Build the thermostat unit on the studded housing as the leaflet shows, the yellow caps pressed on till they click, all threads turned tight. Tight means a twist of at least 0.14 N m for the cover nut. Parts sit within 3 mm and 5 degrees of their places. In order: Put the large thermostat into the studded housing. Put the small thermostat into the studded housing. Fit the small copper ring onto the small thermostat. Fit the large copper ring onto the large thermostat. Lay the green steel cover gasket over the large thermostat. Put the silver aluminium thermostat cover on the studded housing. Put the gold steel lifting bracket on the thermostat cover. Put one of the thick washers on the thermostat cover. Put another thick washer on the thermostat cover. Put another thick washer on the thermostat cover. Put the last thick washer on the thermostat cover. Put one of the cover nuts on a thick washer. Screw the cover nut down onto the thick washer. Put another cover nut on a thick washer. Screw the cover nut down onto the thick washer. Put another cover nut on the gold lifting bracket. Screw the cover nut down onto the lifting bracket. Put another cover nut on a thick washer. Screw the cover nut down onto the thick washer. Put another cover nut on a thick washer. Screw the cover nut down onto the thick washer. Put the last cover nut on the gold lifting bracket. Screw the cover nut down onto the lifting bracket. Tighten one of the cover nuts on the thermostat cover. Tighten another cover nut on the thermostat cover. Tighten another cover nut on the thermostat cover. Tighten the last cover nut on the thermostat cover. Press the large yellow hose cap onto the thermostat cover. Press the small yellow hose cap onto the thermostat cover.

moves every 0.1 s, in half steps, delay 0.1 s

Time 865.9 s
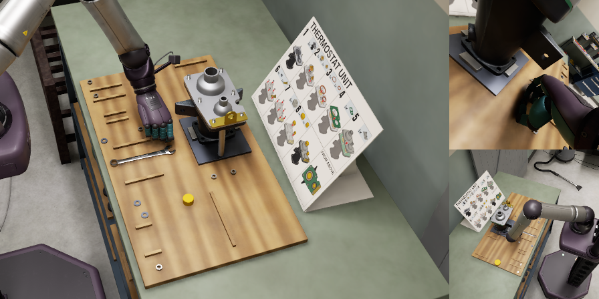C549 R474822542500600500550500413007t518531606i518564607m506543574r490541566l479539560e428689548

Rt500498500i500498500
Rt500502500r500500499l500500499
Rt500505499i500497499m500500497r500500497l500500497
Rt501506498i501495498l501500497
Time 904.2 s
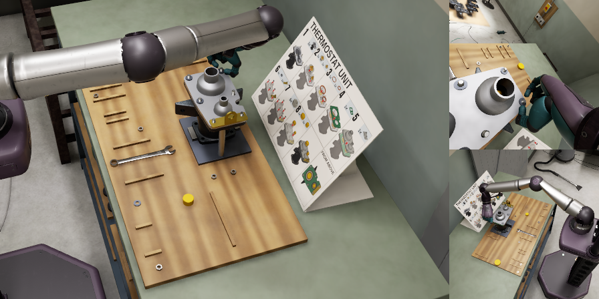C549 R512780562501600500424501565012t517528607i517566608m506544572r490540563l478540557e468710492

Rr500500502
hold
Rr500500502l500499501
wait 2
R497462497t500498500i500502500
R496426493
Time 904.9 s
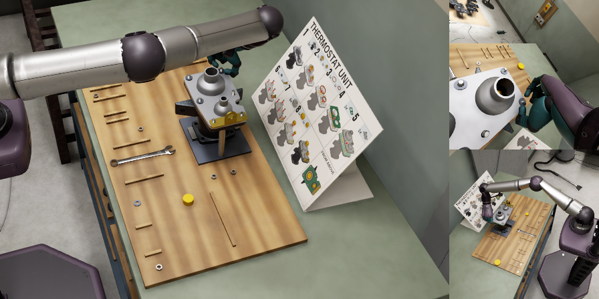C549 R512780562501600500424501565012t518528606i517566608m506544574r490540566l478539559e468710492

R479400469e492442456
R461402439
R439430401
R423462375500502500500
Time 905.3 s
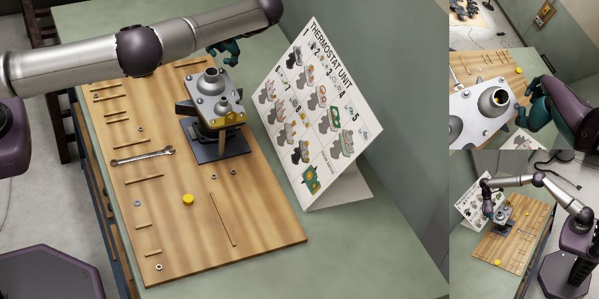C549 R510767558501600500424501565015t518527606i517568608m506544574r490540566l478539559e467702486

R412492360500508503500
R409512357500516503500
R412536360500526503500
R417560367500534503500
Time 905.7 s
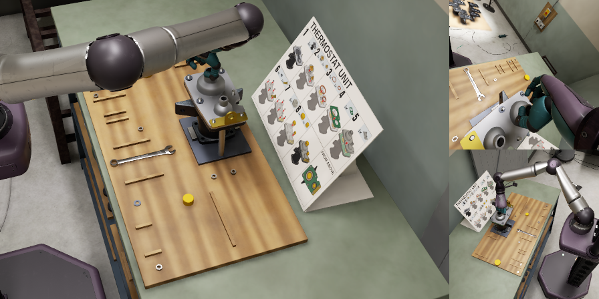C549 R495764534501600500428501569015t518526606i517568608m506544574r490540566l478539559e456686455

R423586378500540503500
R429604389501544501500e439506390
R432614394501546501500e443518400
R435616397500546500500e445526407
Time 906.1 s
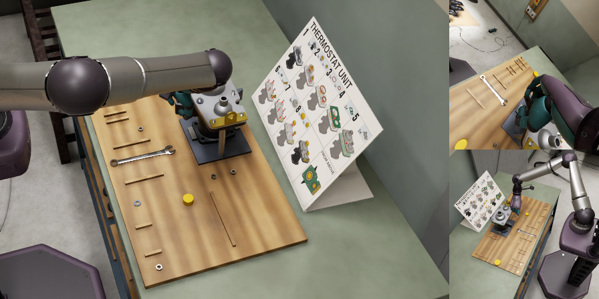C549 R483778514501600500445500584015t518526606i517568608m506544574r490540566l478539559e445685436

R435618397500544500500e445530415
R435616400500542500500
R436614404500538500500
R442608413500532500500
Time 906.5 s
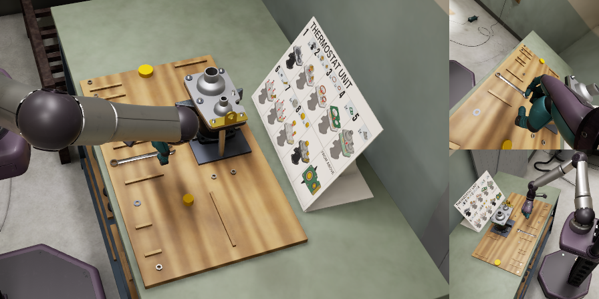C549 R473798497500600500468500595015t518526606i517568608m506544574r490540566l478539559e436691422

R453600428500524500500
R464586447500516500500
R479558469
hold
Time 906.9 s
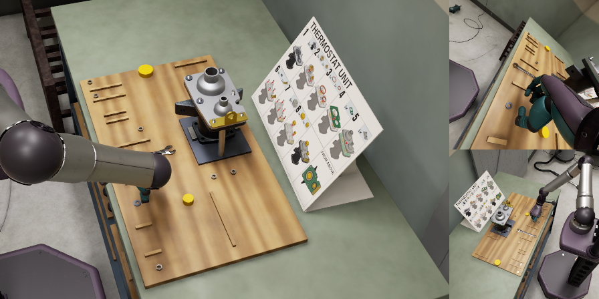C549 R465814485500600500481500598015t518526606i517568608m506544574r490540566l478539559e432700415

hold
R497500500
hold
hold
hold
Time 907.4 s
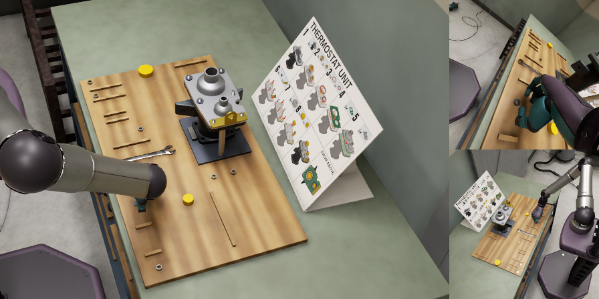C549 R464816484500600500482500598015t518526606i517568608m506544574r490540566l478539559e432700415

hold
R499500504
hold
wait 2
R497498500
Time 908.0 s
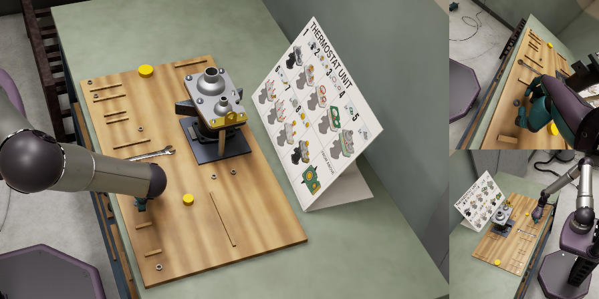C549 R464816485500600500482500598015t518526606i517568608m506544574r490540566l478539559e432700415

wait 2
R493512499
R489526498
R487534496
R490532499
R494520500
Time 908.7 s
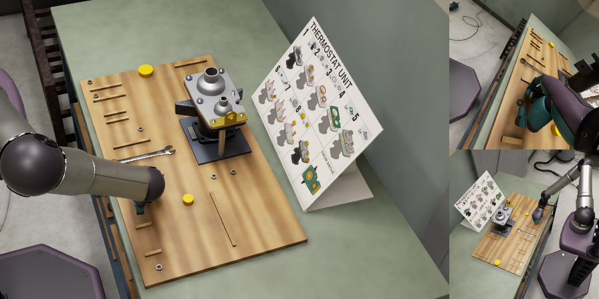C549 R463820484500600500482500598015t518526606i517568608m506544574r490540566l478539559e432703414

hold
hold
Rt500505500i500496501
hold
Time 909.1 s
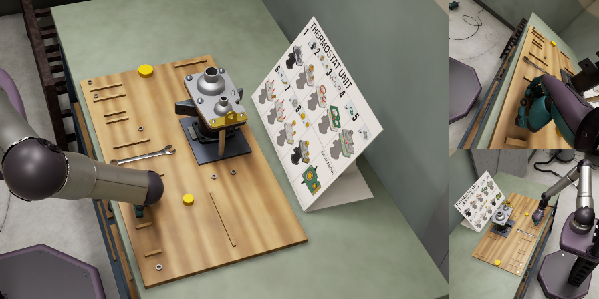C549 R463822484500600500482500598014t518527606i517568607m506544574r490540566l478539559e433704414

Ri500495501
Rt500502500i501495500
Ri501495500
Rt500501500i501495500
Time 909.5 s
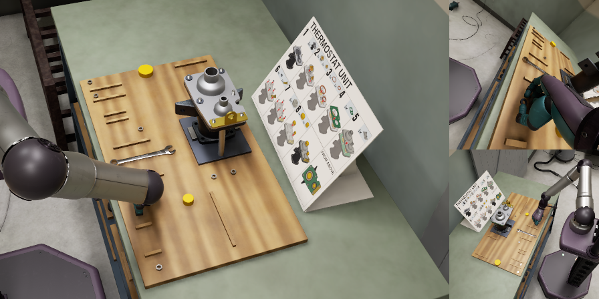C549 R463822485500600500482500598007t518532607i518563608m506544574r490540566l478539559e433704414

Rt500499499i500499499
R499502499t500502499i500496499m500500498r500501498l501500499
Rm500500497r500500497l501500497
Rt500503499m500500497
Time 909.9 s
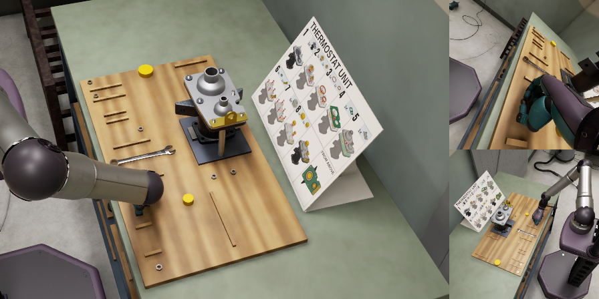C549 R463822484500600500482500598006t518532606i518561607m506544573r490540565l479539559e433705414

Rt501504498i501495498m500500497r500500497
Rt501505498i501494498m500500497r500500497l500500498
Rm500500497l500500498
Rt500505498m500500497r500500497l500501498
Rm500500497l501501498
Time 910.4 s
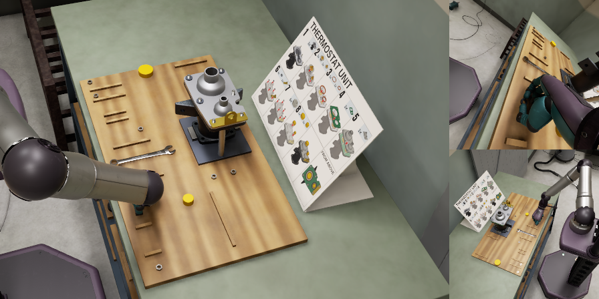C549 R463822484500600500482500598005t518532606i518561607m507544568r491540561l479540555e433705414

Rm500500497r500500497l500501498
hold
Rm500500497r499501498l500501498
hold
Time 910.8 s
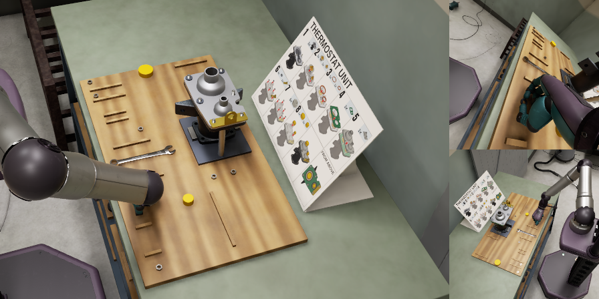C549 R463822484500600500482500598005t518532606i518561607m507544564r491540557l479541552e433704414

R501490501
R507470507m500501499r500502499
R518442519
R531416534
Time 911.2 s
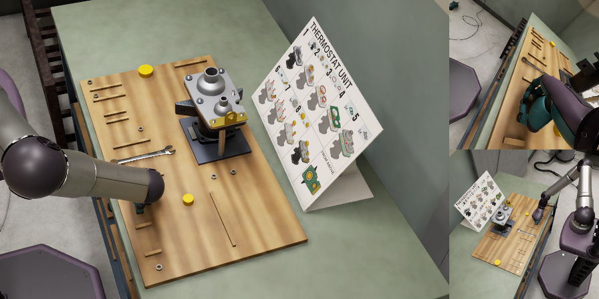C549 R464820485500600500482500598006t517532607i518560608m507545563r490542556l479542551e433703414

R545398548
R557384562
R564374569
R569368573
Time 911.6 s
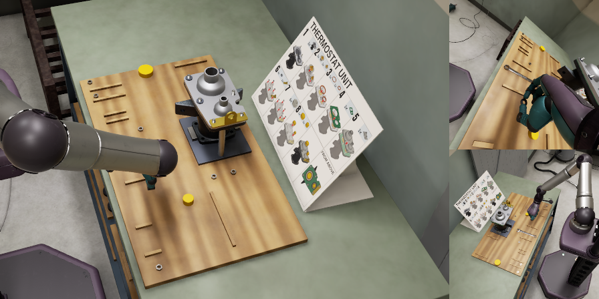C549 R473800494500600500482500598006t517532607i518560608m507545562r490542556l479542551e435690422

R569366573
R570364574
R572368576
R576374580
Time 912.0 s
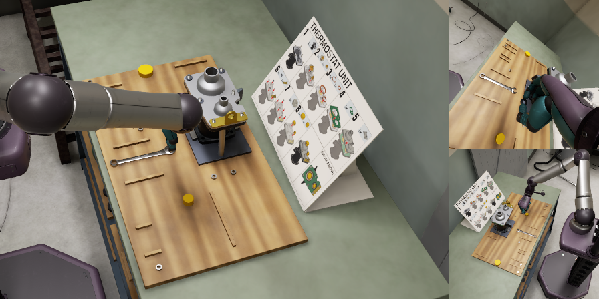C549 R485778506500600500482500598006t517532607i518560608m507545562r490542556l479542551e437680431

R585392588
R596414599
R604444609
R611472616
